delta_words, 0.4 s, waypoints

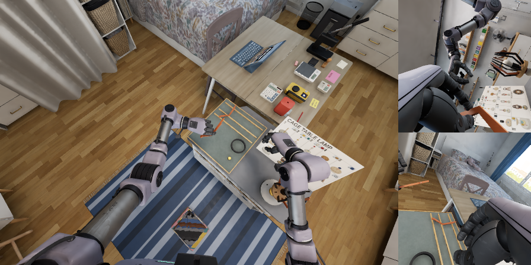R 306 655 195, -12 98 15, -10 -16 98, 14, tips 14 32 125, 22 62 125, 5 62 126, -11 40 66, -27 38 59. L 73 724 289, 82 56 12, -53 67 52, 0, tips 14 -37 123, 21 -56 125, 5 -45 63, -12 -43 56, -28 -41 50. Base. Head 5 69. Camera 1006, 0 93 36, 100 0 0

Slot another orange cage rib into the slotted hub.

R left 54 up 3 away 46 tipaway 12 ccw 28 tipleft 8 close 1t500500500i500500500m500499499r500500500l500500500 L right 27 up 14 away 7 tipaway 4 cw 3 tipright 2t503488496i499510496m500500500r500501500l500500500 B500500500
